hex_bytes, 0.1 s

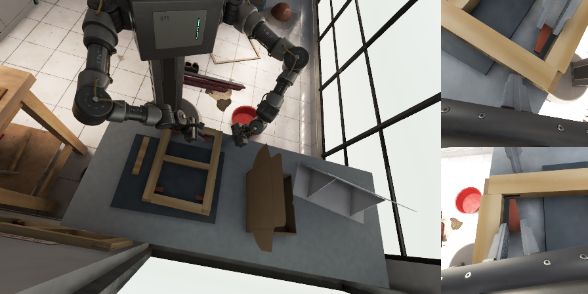R 106 923 450, 64 76 4, 6 0 -100, 20. L 227 926 432, -56 82 -11, -20 0 98, 0. Base. Camera 1803, 20 90 39, 98 -21 0

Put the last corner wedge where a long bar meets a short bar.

7FE801815800800800FF5800800800800800800FFF800800800
